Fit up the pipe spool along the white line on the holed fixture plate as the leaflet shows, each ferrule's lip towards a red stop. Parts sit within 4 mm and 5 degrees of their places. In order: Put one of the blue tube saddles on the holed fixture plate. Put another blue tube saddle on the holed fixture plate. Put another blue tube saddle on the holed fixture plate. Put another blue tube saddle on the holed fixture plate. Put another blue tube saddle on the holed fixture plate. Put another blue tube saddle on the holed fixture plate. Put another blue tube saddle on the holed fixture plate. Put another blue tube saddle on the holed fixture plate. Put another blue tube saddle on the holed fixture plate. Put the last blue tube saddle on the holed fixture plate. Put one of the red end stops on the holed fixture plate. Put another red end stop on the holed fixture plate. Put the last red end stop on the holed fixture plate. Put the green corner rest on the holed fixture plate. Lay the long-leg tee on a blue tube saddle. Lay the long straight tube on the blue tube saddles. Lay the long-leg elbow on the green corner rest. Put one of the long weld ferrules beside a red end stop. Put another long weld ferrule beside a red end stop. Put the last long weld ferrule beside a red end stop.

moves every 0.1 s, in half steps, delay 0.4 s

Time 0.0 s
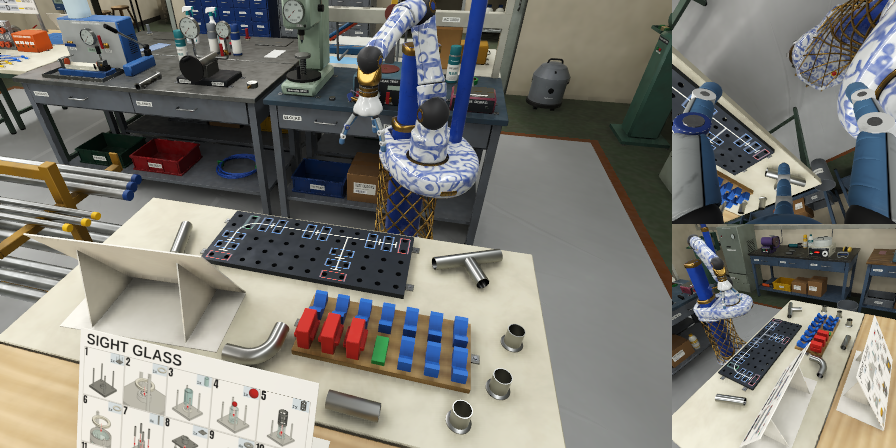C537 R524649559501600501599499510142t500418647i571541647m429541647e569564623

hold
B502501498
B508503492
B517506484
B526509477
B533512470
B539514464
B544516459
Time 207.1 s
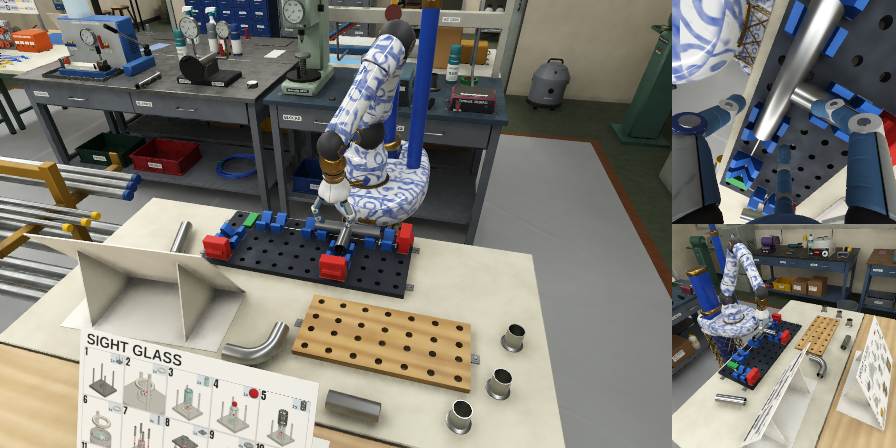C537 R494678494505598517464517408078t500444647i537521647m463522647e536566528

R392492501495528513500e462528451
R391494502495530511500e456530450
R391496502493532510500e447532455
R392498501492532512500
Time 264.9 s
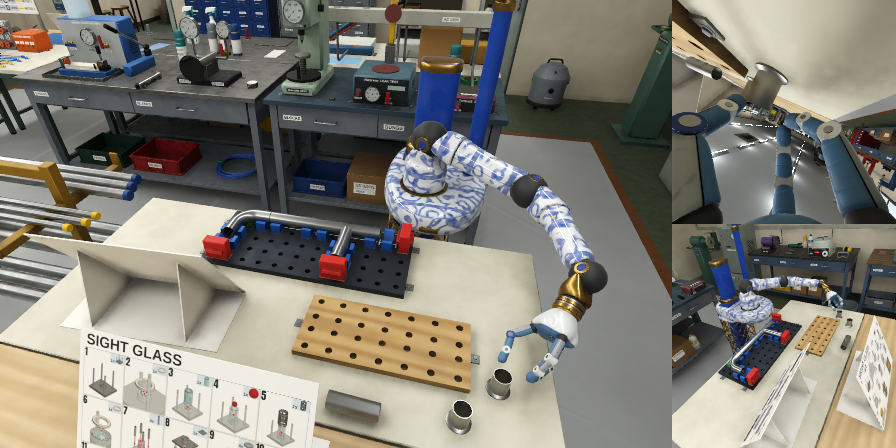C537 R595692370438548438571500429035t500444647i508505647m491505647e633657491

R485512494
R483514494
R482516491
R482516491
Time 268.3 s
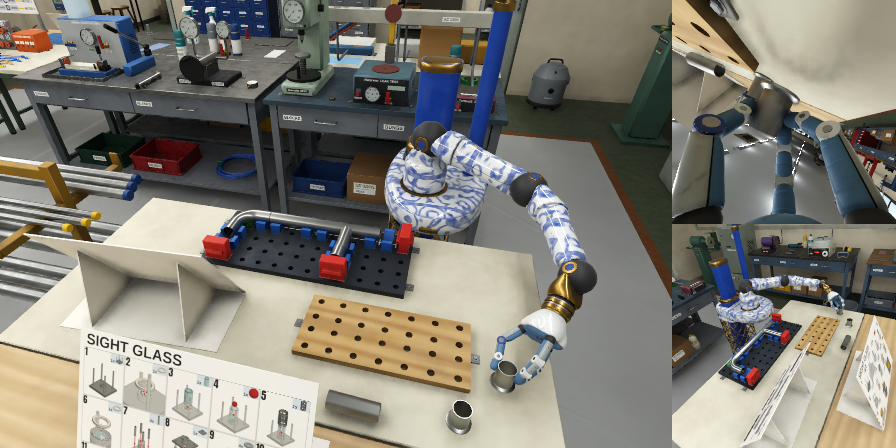C537 R588690368438549438571500429024t500456651i509503647m494504646e631654488

R409472563484516474500
R406476564485516472500e507416513
R404480565485518472500e493408505
R404484565483520471500e478396500
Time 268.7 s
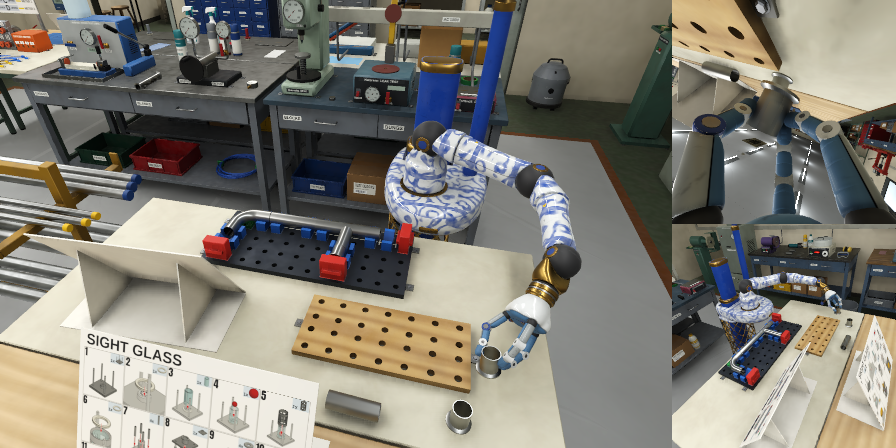C537 R575682376440551439565486425024t500456651i509503647m494504646e637646493

R406486564484520469500e456380493
R407488562486522470500e435372491
R411490560486522470500e428390492
R413490561486522470500e447436493
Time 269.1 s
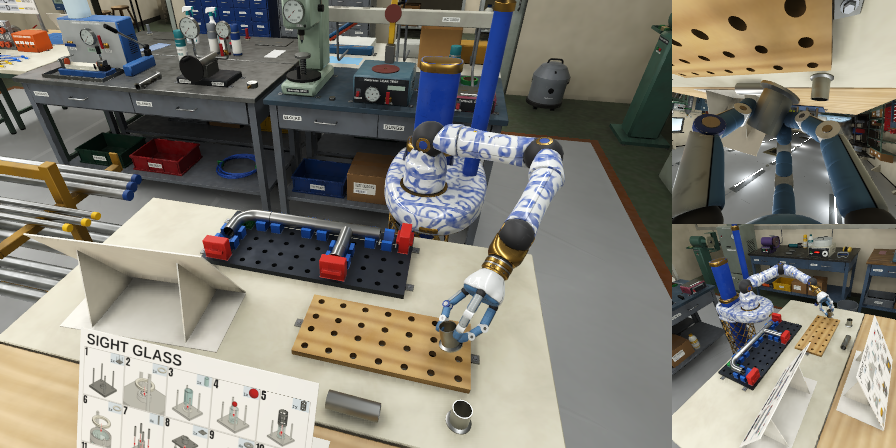C537 R556678390444556439550464421024t500456651i509503647m494504646e635625494

R415492560486520470500e468476488
R419492557486520470500e468484484
R418492554486522470500
R418492554486524470500
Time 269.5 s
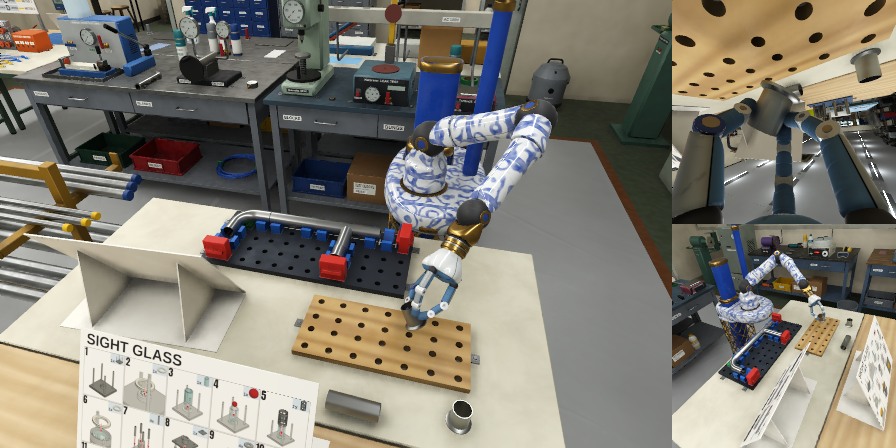C537 R538676403448561441527446420024t500456651i509503647m494503646e622603493

R421494554488524471500
R421494554488522471500
R421494554488522471500
R422494555488524471500
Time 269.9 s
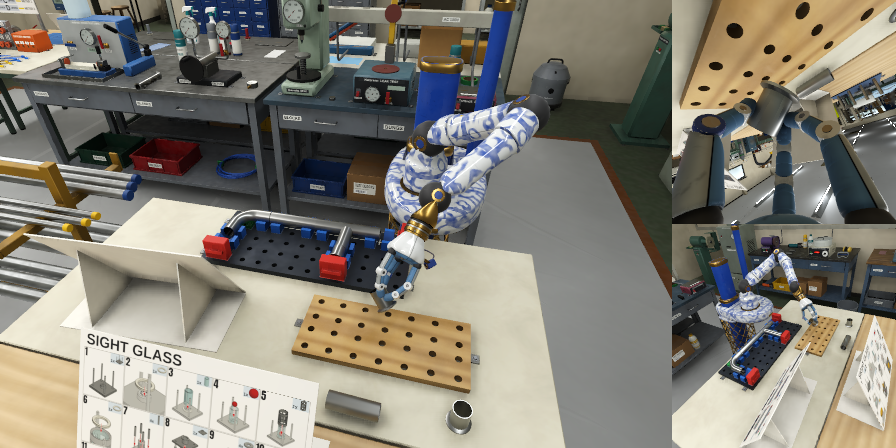C537 R521675415452565441502434425024t500456651i509503647m494503646e614599489

R422496555489526469500
R422496555490524472500
R422496555490524472500
R422496555490524472500
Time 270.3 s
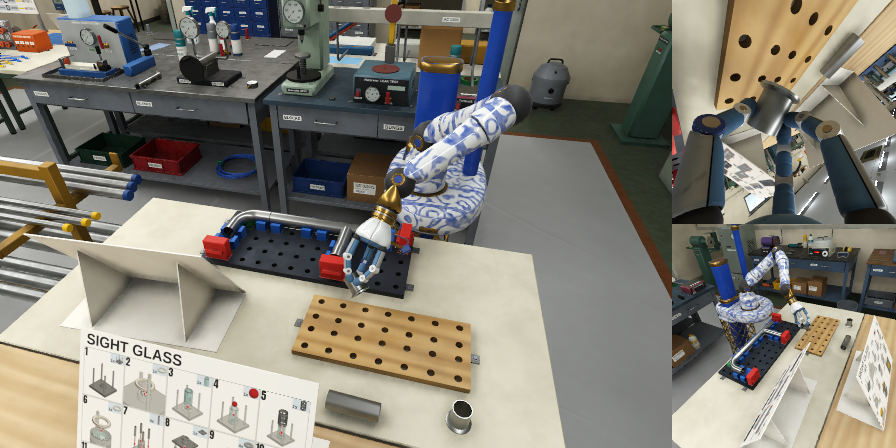C537 R504674426457570443475430433024t500456651i509503647m494503646e599592487

R421496554491526470500
R421496554491526470500
R422496556491526473500e422504498
R422496556491526473500e425510497
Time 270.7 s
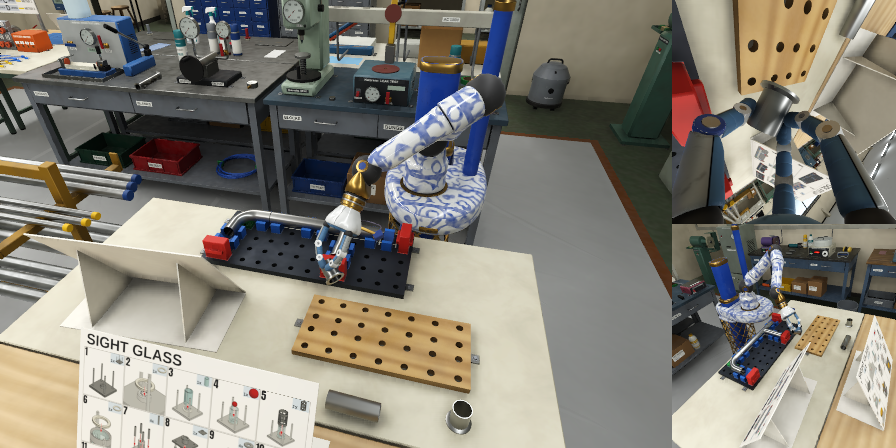C537 R488673438462574444449433446024t500456651i509503647m494503646e581586487

R420498555491526473500e421514500
R417498556491528473500e418518503
R417498556493528474500e417522504
R416500558493528474500e415526508
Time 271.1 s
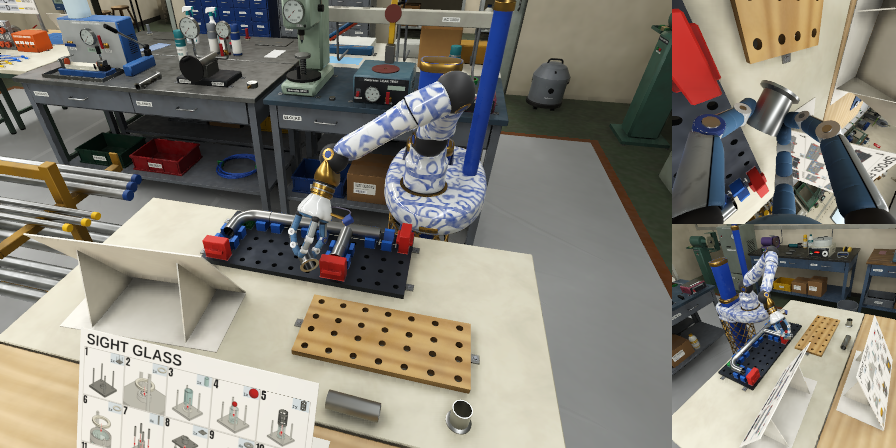C537 R472673449467577446427443462024t500456651i509503647m494503646e564586487

R414500562493528474500e410530512
R412500562493528474500e409534519
R409500563495528475500e405538528
R406504564495528475500e403544536
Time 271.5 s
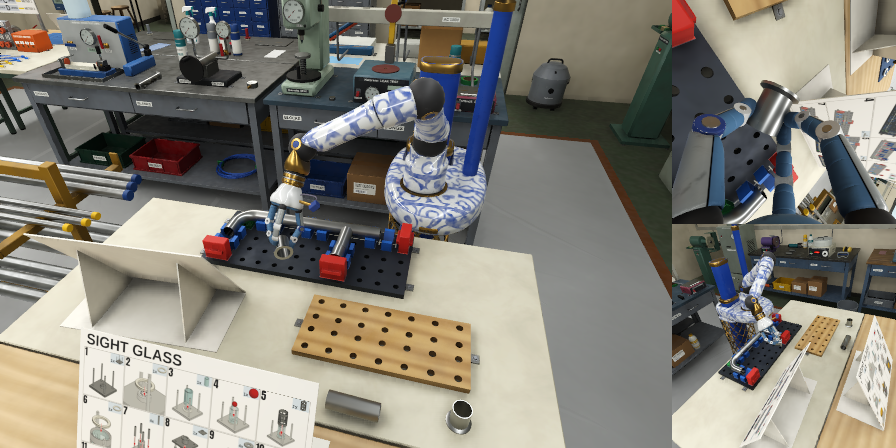C537 R454673461472580448411458482024t500456651i509503647m494503646e546591488

R406506564494528477500e404550543
R406506564496526478500e405554553
R409508563498526479500e407558562
R413514561497524480500e412562571
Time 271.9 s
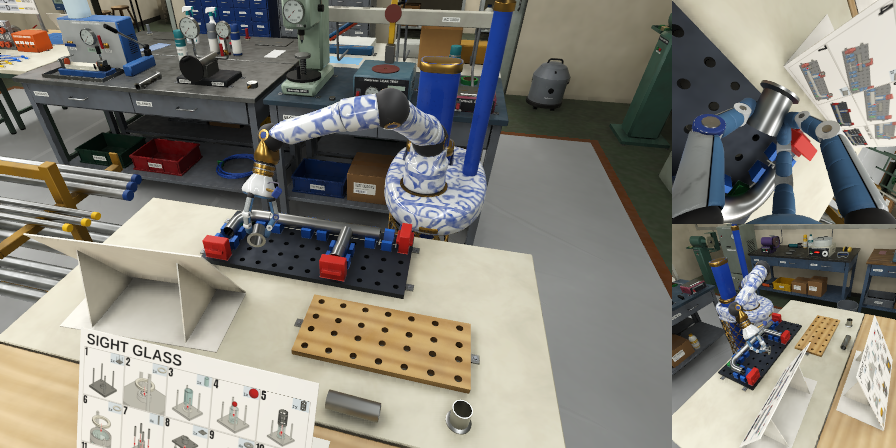C537 R435673475478584450403476503024t500456651i509503647m494503646e526599493

R434526545496518487500
R459534526496510494500
R482522509498506499500
R495508502
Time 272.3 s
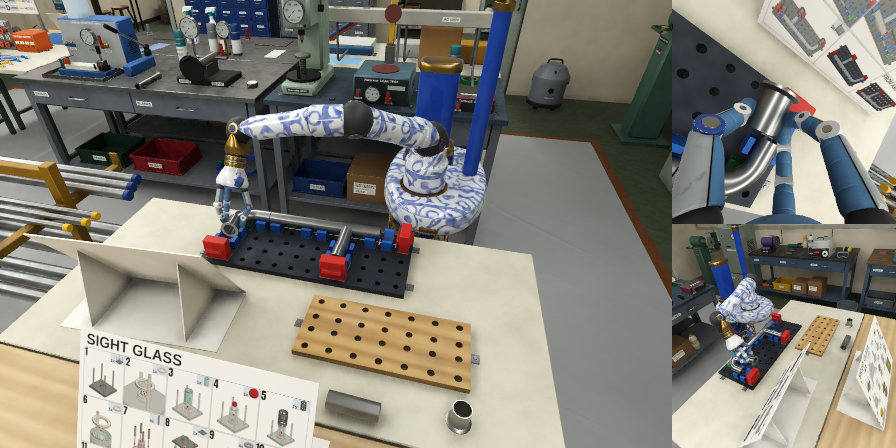C537 R416676489483586452403493521024t500456651i509503647m494503646e506612507

hold
hold
hold
hold
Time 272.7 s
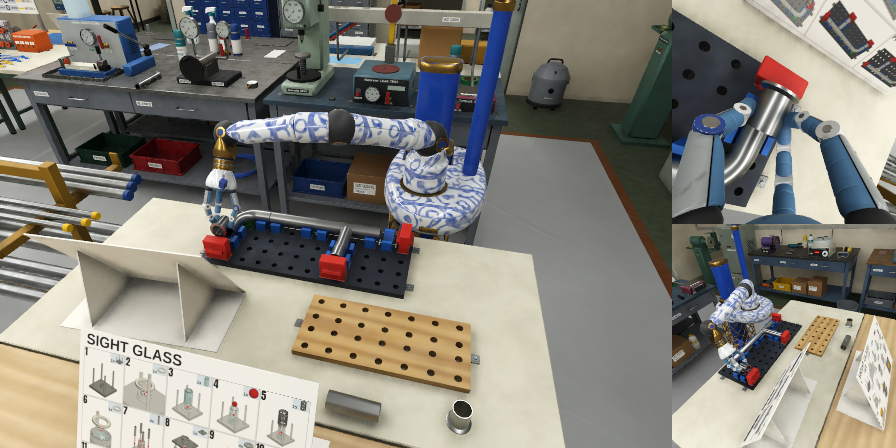C537 R410681492484586451404497527024t500456651i509503647m494503646e501617512

R500496500
hold
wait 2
R499504502496498498500
R499508502494496499500
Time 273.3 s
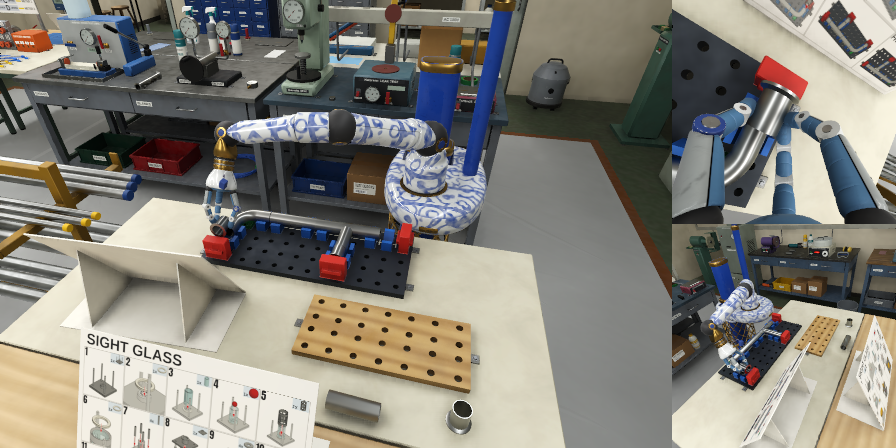C537 R410680492483586451404496527024t500456651i509503647m494503646e501617512

R499512502
R502512501
R501508503
R502504505
R500504504
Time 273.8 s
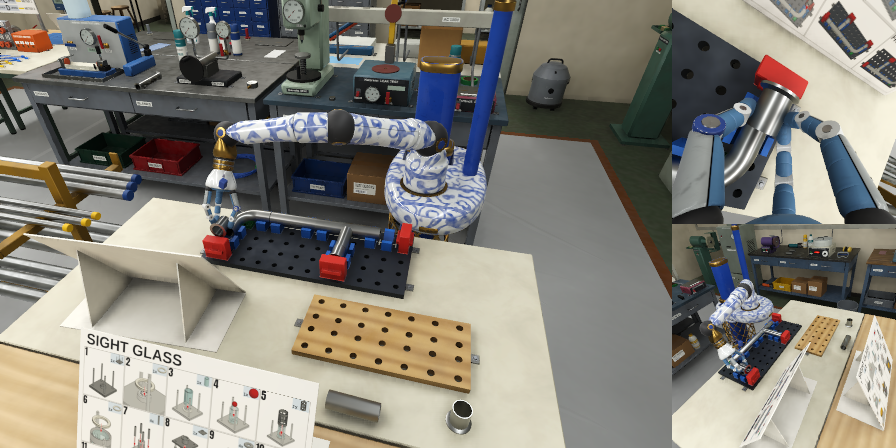C537 R410681493484585449403498525024t500456651i509503647m494503646e500618513

R499508502
R497514501
R497518501
R496520500
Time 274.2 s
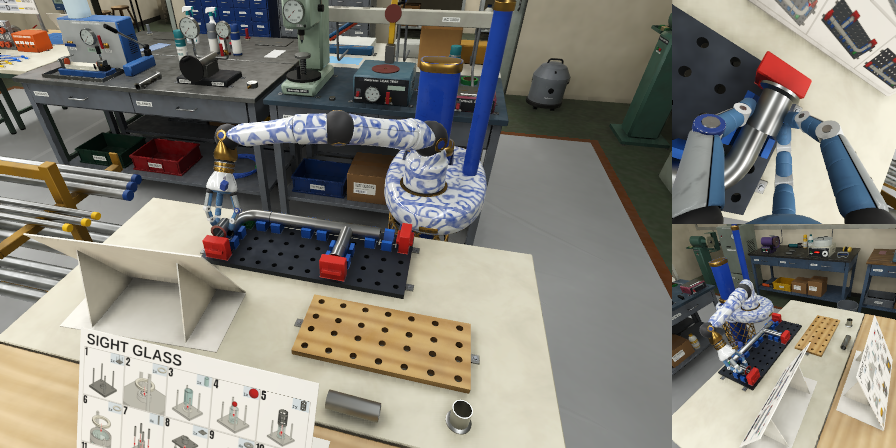C537 R410683493484584449403498525024t500456651i509503647m494503646e500619513

R496520500
R497518501
R500514500
hold
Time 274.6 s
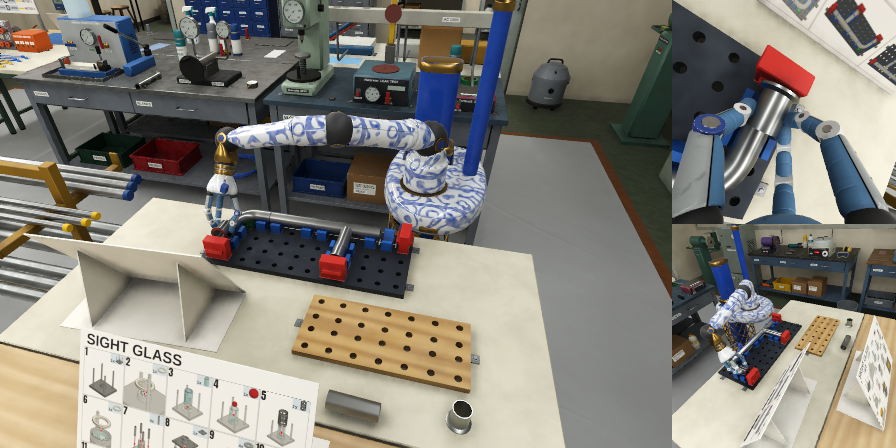C537 R409687493484585449403498525024t500456651i509503647m494503646e499621514

hold
R500500500
hold
Rt500500499i500503499m498501500
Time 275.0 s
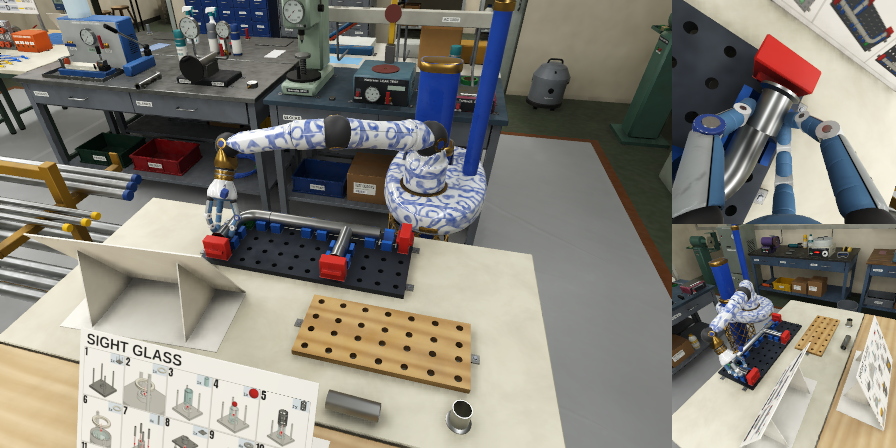C537 R409690493484584449403498525024t500456651i509503647m494503646e498622514

Rt500474497i500504499m496502500
Rt500470496i499506499m495502500
Rt500469496i500503500
Rt500472493i500499501m498501501
Rt500500499m501500501
Rt500512501i500497500m503499501
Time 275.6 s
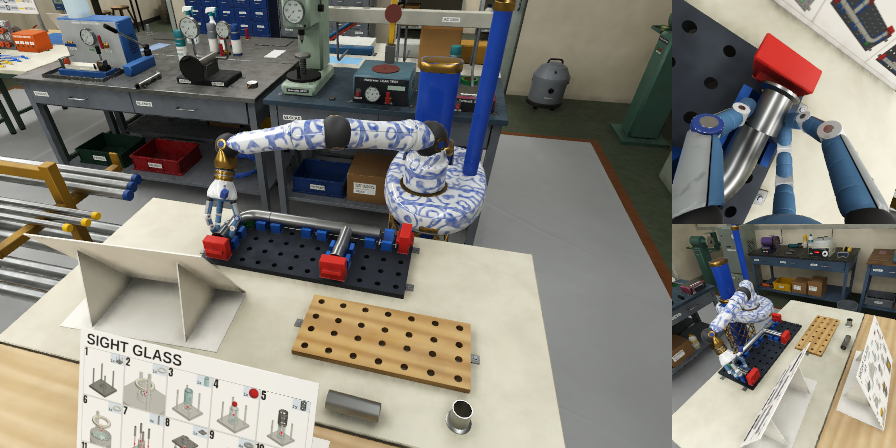C537 R408690494484584449403497525029t500451650i508506646m492505646e498622514

Rt500515502m504498501
Rt500509501i500499500
hold
Rt500504500m499500499
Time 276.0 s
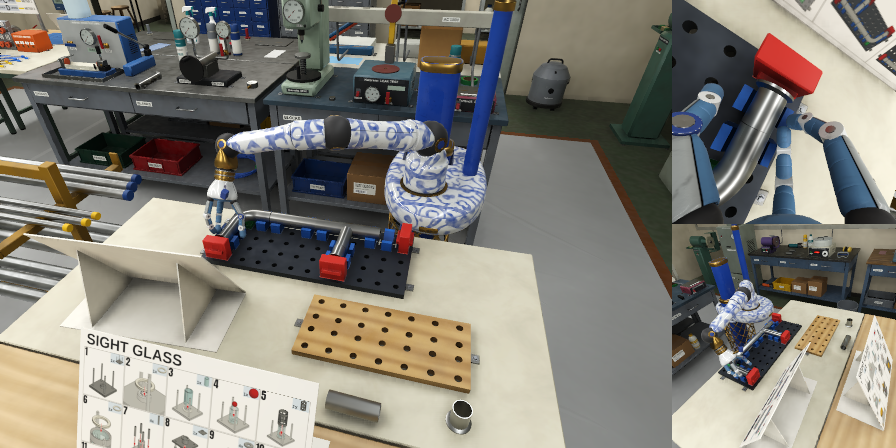C537 R409690493485584449403498525048t500424646i508506647m491505646e498622514

Rt500505500
Rt500505500m498501500
R501496503t500504499m498501500
R500472509t500503499
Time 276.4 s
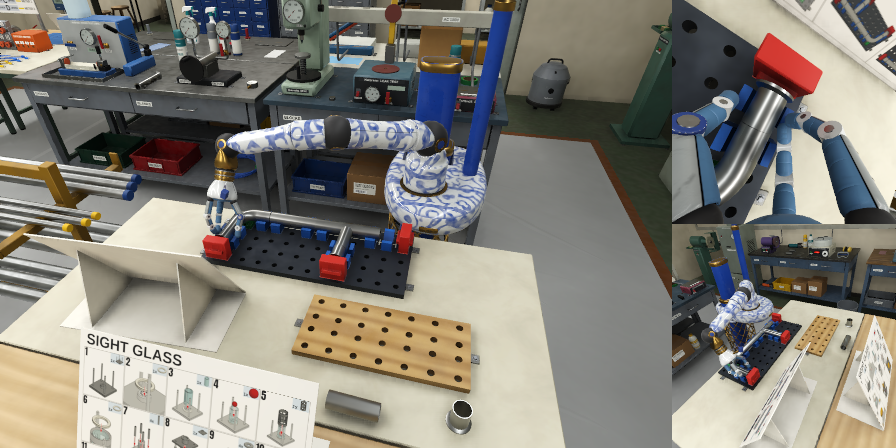C537 R409690493485584449403498525038t500437648i509505647m494504647e498622514

R502448510
R527444487498496499500e521466481
R557454455495494497500e543454452
R577468434495492497500e556448439
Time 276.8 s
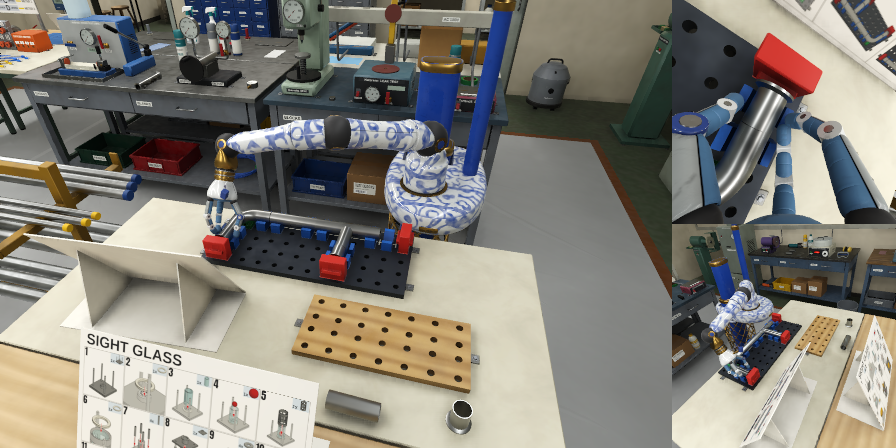C537 R409690494485584449403498525035t500443647i509505647m492504647e498621514

R582478428495492497500e562450442
R584488424493492496500e562456449
R584492420491490495500e559462456
R583492421491490495500e558466462
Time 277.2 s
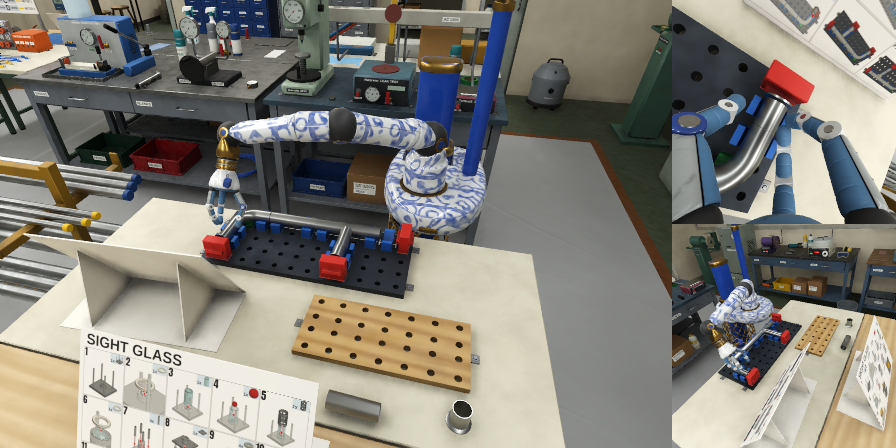C537 R416679488486583446403499523034t500444647i509505647m491505647e506612507

R583494421493490496500e556470466
R582496423492490498500e556474470
R581498422490488497500e553476476
R581498422490488497500e549478478
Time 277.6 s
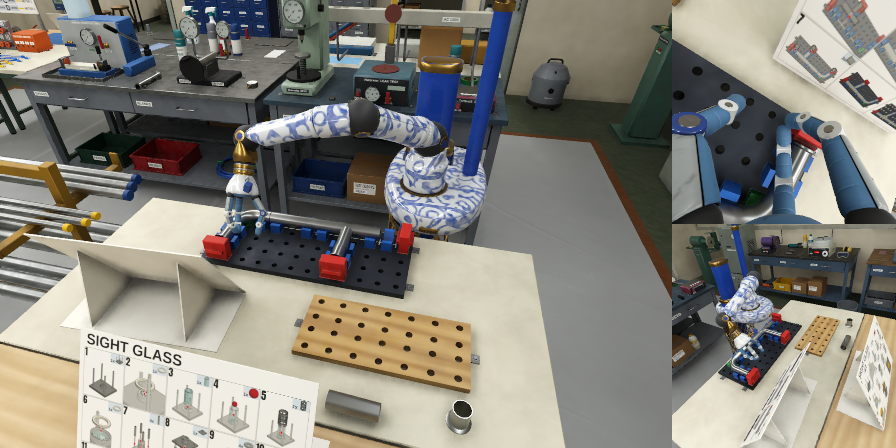C537 R434676472491580441401501517034t500444647i509505647m491505647e519603497

R581498422490490497500e549480480
R581500422488490496500e549482483
R581500422487490498500e547486484
R581500422489488499500
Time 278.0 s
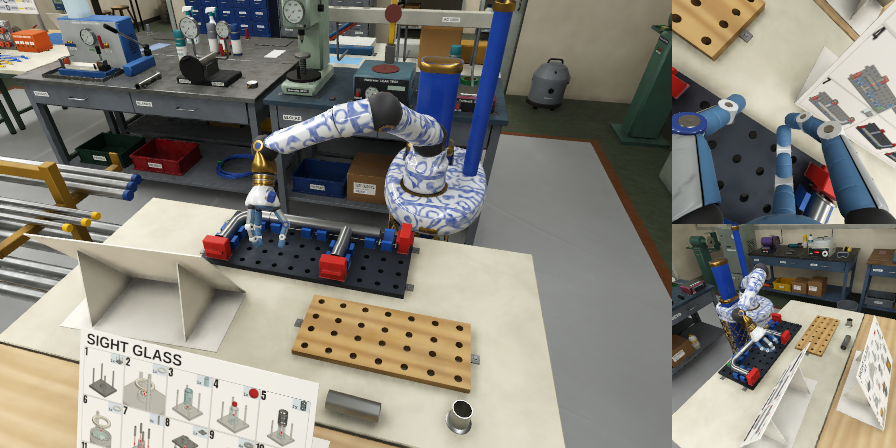C537 R452675455497576435400504509034t500444647i509505647m491505647e531597491

R581502422489490499500
R581502422487490498500
R581504422487490498500e540498484
R581504420487490498500e540502483
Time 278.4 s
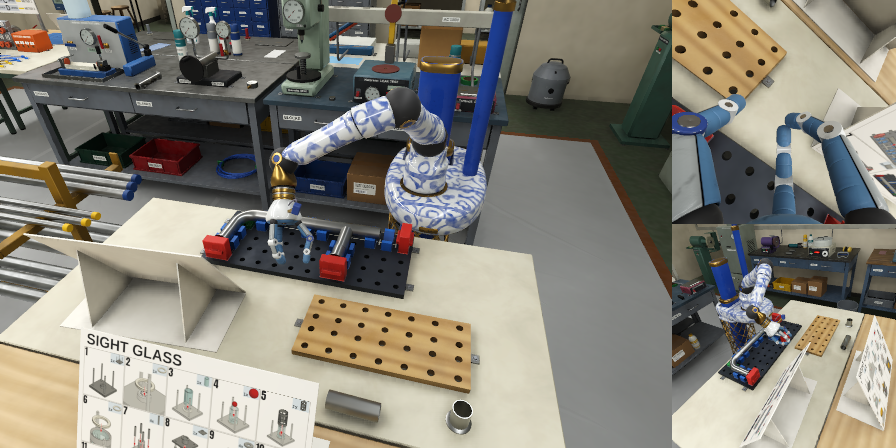C537 R469675438503571429400505502034t500444647i509505647m491505647e542594487

R581504420489490499500e537504485
R581506420488490501500e536506487
R581506422487492500500e534508486
R581506422487492500500e533512483
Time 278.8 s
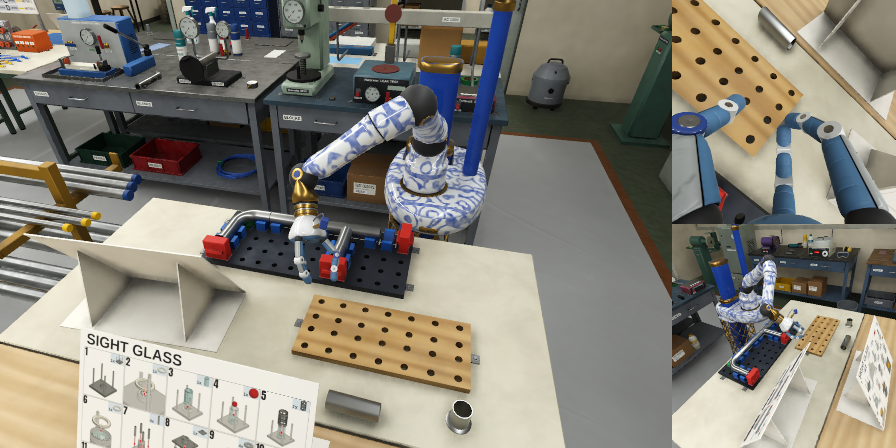C537 R486676421508565424400506494034t500444647i509505647m491505647e550593484

R581508422487492500500e532514482
R581510420487492500500e531518480
R581510422488492501500e531522480
R581512422488492501500e531526480
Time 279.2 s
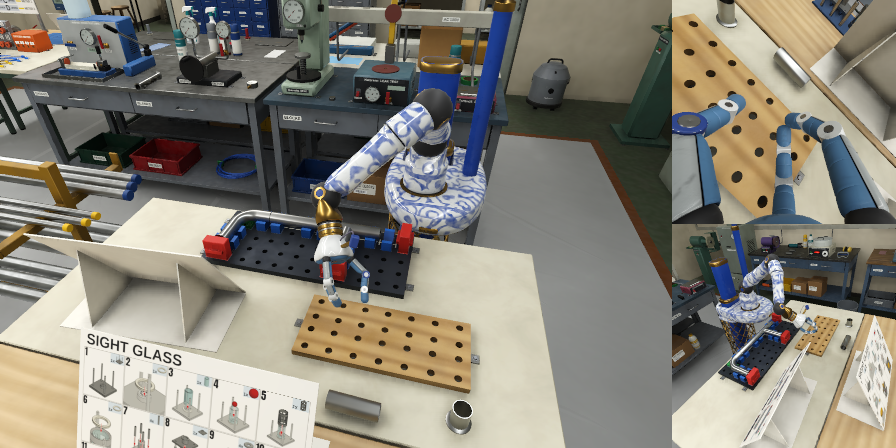C537 R504677404514558420401505487034t500444647i509505647m491505647e558595481

R581514422488494501500e529530479
R579518421489494499500e528536476
R579520421489494499500
R578526423488496501500
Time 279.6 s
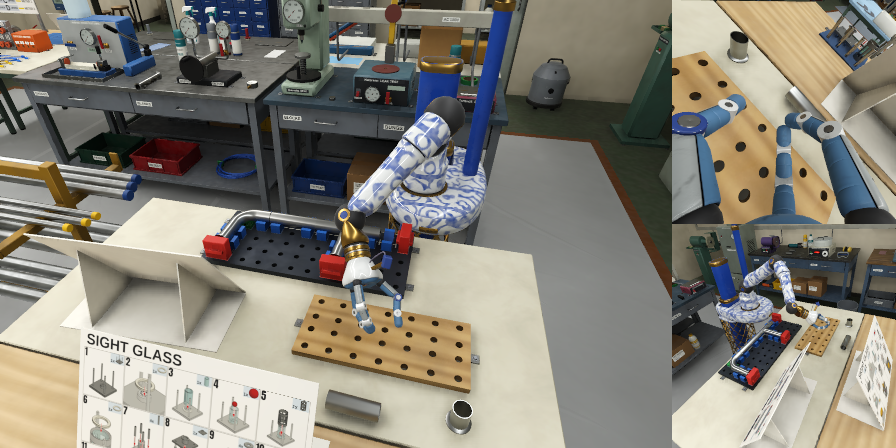C537 R521679387519551416402503480034t500444647i509505647m491505647e564599477

R572534429490496502500
R553546446493498501500
R529550465496498500500
R511532483
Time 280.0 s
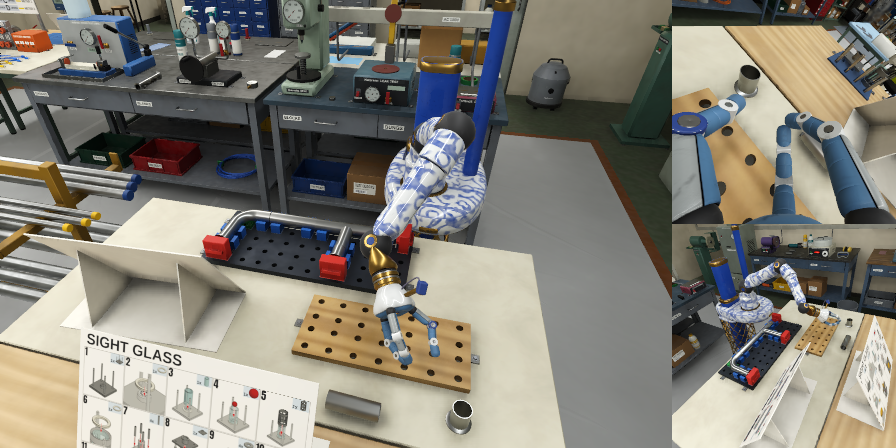C537 R538683370523544413403502476034t500444647i509505647m491505647e570608471

R502512496
hold
hold
R503502495
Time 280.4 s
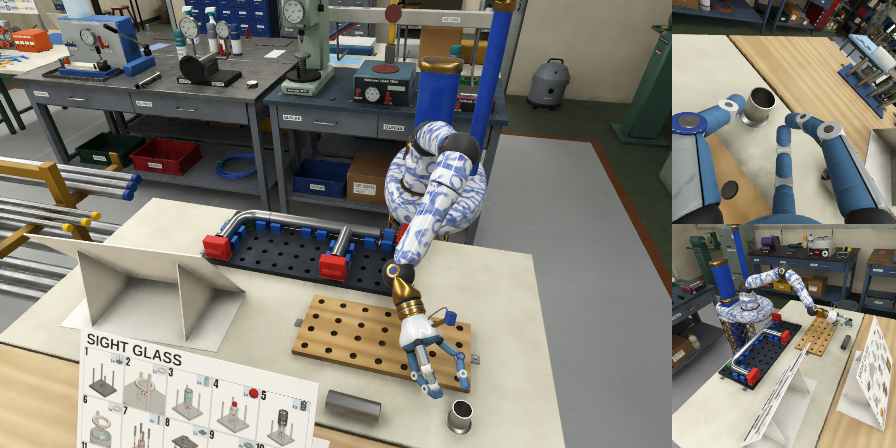C537 R548692359524541412403500474034t500444647i509505647m491505647e571618468

R507506490
R510512485
R511514483
R511514483501502498500
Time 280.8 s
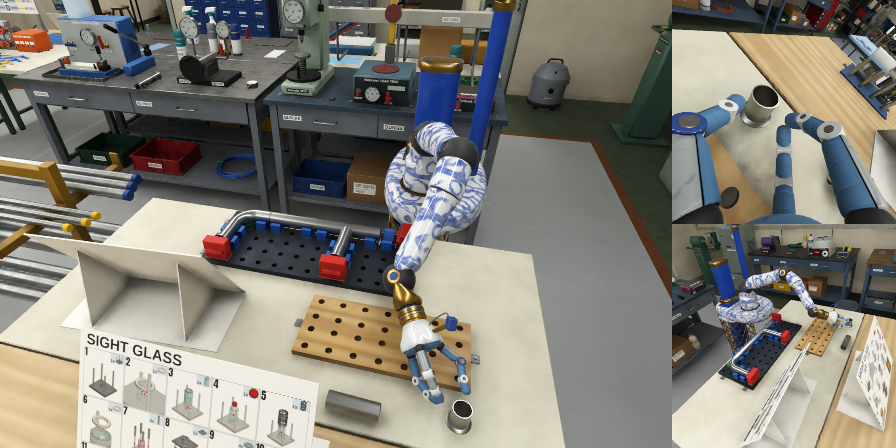C537 R548693359524541412403500474034t500444647i509505647m491505647e571618467

R511512483
R512512486500500500500
R507510490
R503504495
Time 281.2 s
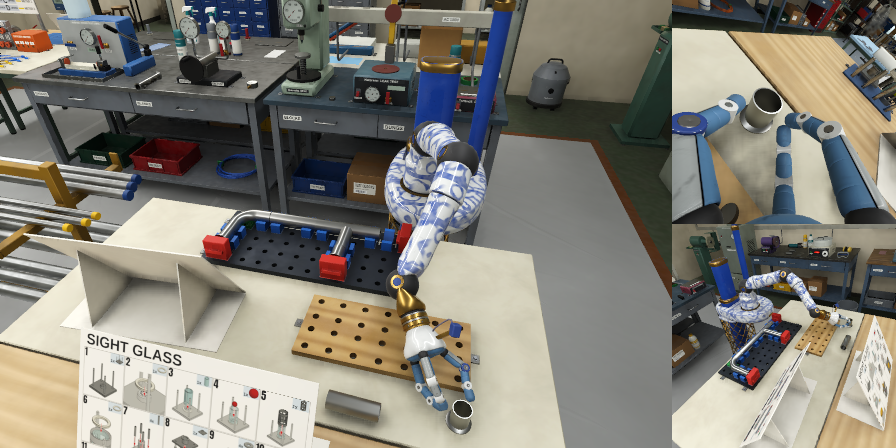C537 R550695356524541412403500474034t500444647i509505647m491505647e571622466

R501500498
hold
hold
Rt500513500i498499500m502499500
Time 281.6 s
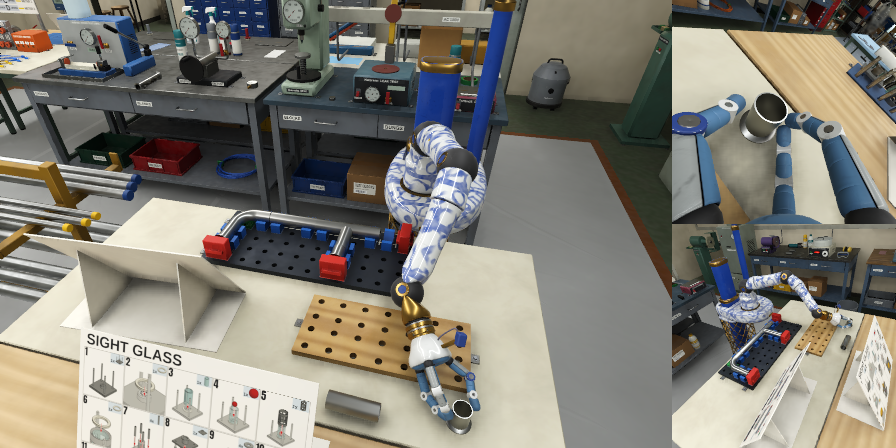C537 R552698353524541412403501474034t500444647i509505647m491505647e571624466

Rt500520502
Rt500519502
Rt500517501
Rt500520499i498496498m502497499
Rt500520498i498492497m502493498
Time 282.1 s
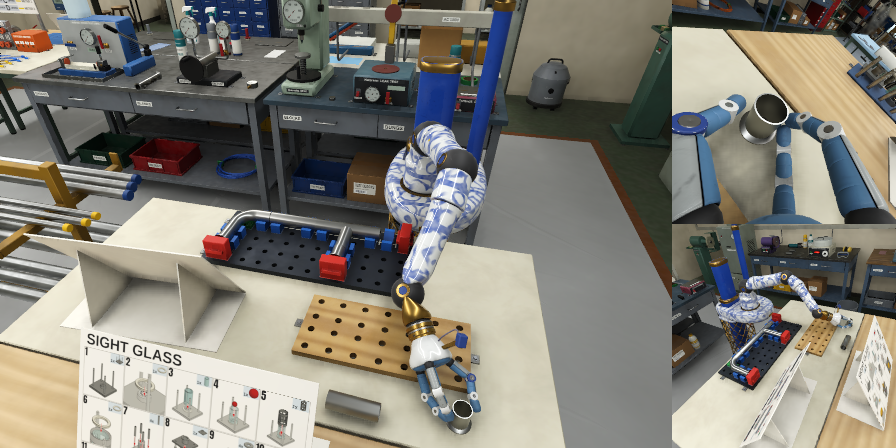C537 R552697353524541412403501474029t500451647i508505647m492504647e571624466

Ri497487495m503489496
Ri497482493m503484494
Ri494481491m504482492
hold
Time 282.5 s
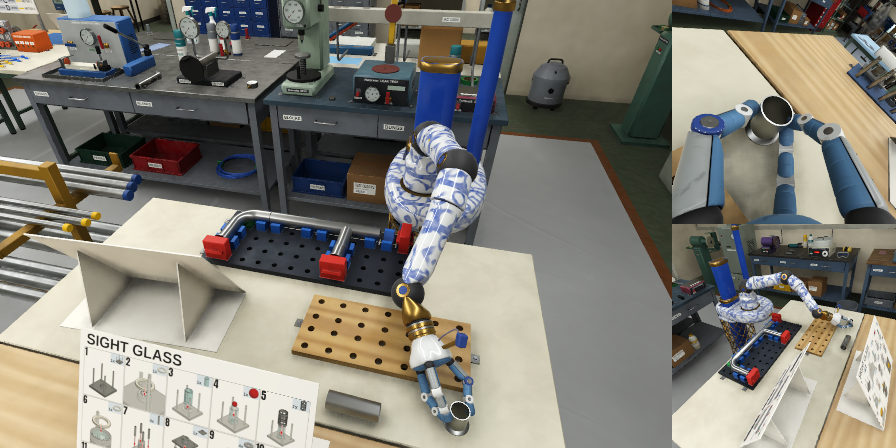C537 R552697353524541412403501474026t500461650i508510648m493509648e571624466

hold
hold
R500492500
R500478500e510488503
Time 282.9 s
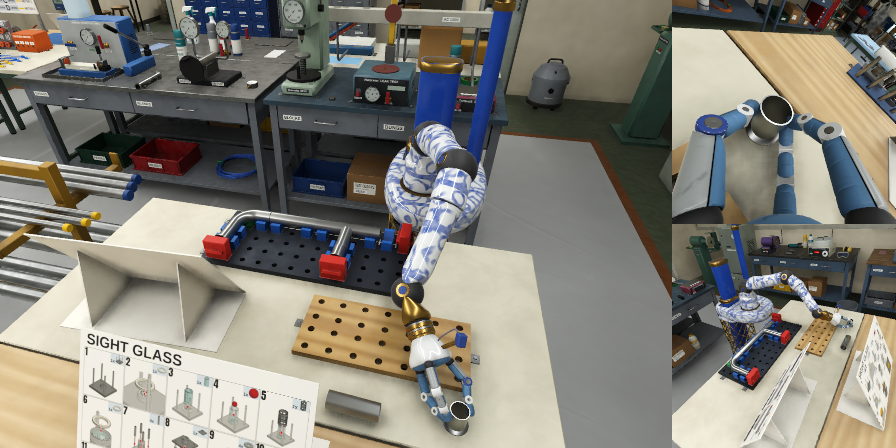C537 R552697353524541412403501474024t500458651i507506646m493506647e571624466

R500460500
R502454501
R500466500
hold
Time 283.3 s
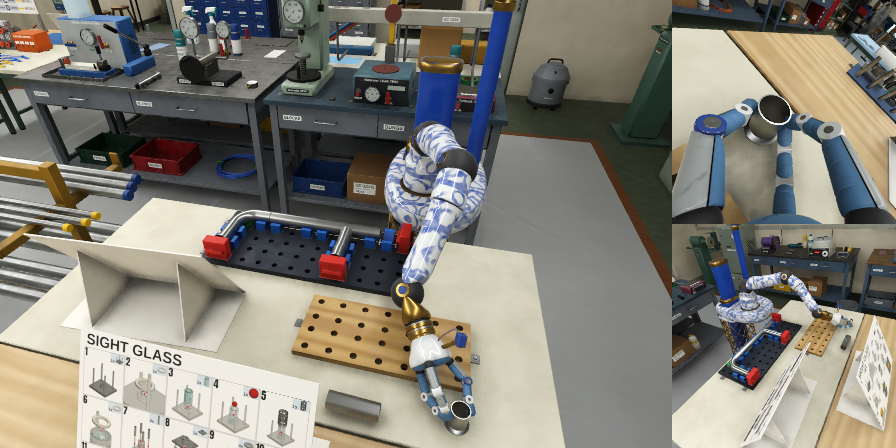C537 R552696353524541412403501474024t500457651i507505646m492505646e572623466

hold
hold
hold
R496478521506504492500
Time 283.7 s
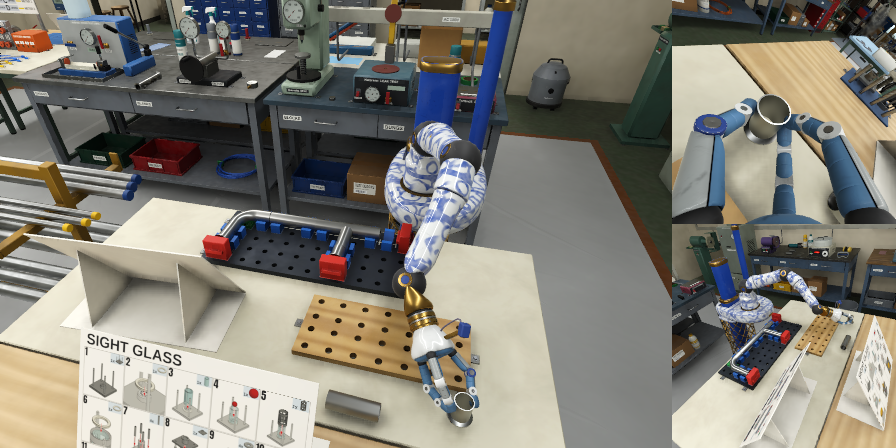C537 R552689353524541412403501474024t500457651i507505646m492505646e573619467

R494460542513506484500
R493454566517510475500
R490462580524512472500
R487470586526514471500
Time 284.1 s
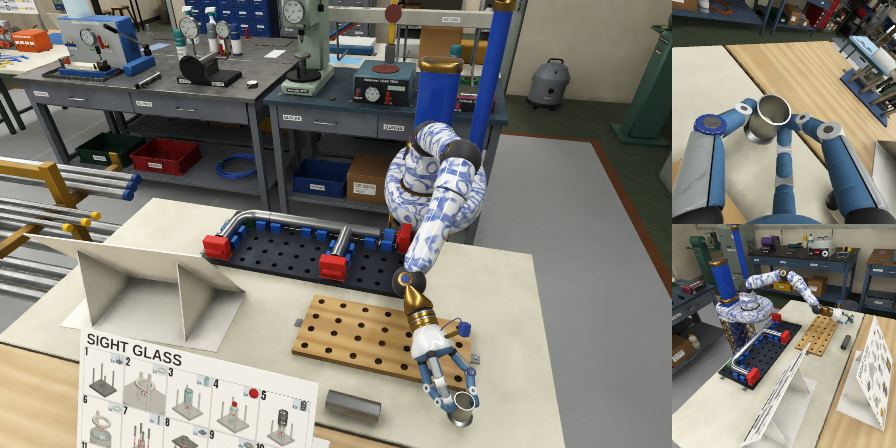C537 R552688354524542412403503475024t500457651i507505646m492505646e573617468

R487474586525514470500e499434542
R489480582524514472500
R490484580525514473500
R489486578527516473500
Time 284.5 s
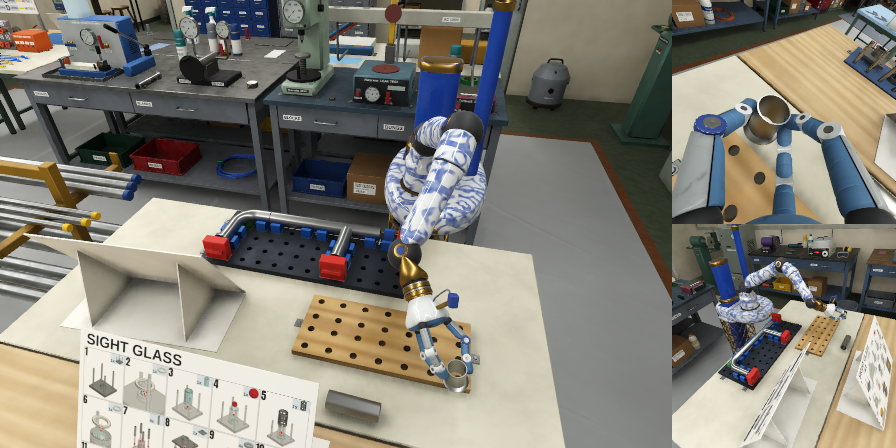C537 R550680370525550417404524486024t500457651i507505646m492505646e572600476

R490488576527518473500
R491490574527518473500
R489490573527518473500
R488490571527518473500
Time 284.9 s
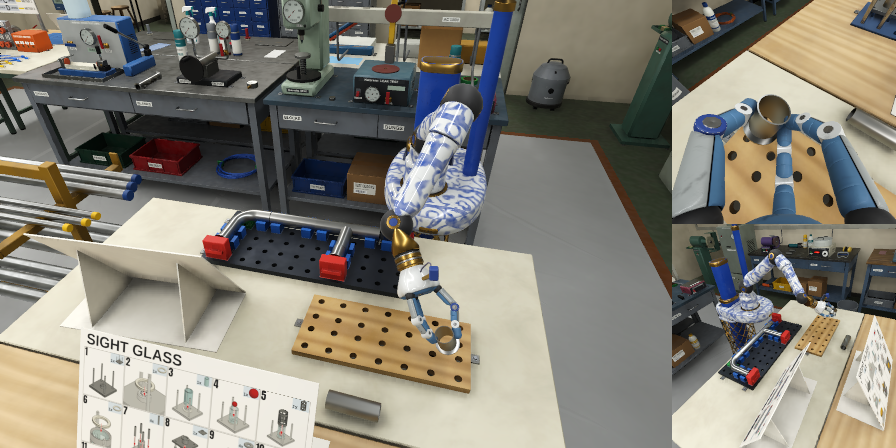C537 R548676387527558424410544502024t500457651i507505646m492505646e572588484

R490492571526520475500
R491494570527520478500e505474530
R491494570527520478500
R491494570528520476500
